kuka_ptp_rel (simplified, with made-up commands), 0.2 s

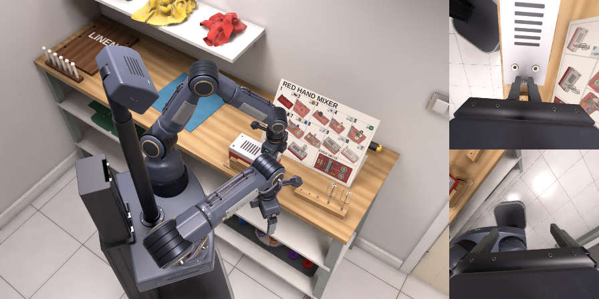R joints -41 -12 -21 108 -23 92 23, 296 -242 346, 0 0 -100, -1 -100 0, 110. L joints -38 41 -28 97 -2 51 143, 469 88 133, 0 1 -100, 82 58 0, 14. Torso joints 576. Base. Camera 17 -838 1484, 17 60 -79, 95 -30 -2

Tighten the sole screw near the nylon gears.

L: PTP_REL {A1 0.67, A2 -0.11, A3 0.83, A4 -0.16, A5 -0.40, A6 0.27, A7 2.42}
L: GRIP(0.0)
